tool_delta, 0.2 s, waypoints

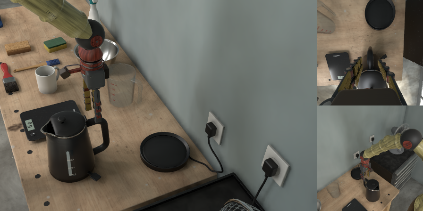R -161 829 937, -1 100 1, 40 2 -92, 52. Camera 1934, 3 65 76, 100 -5 0

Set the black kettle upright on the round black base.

R497501548499495500500
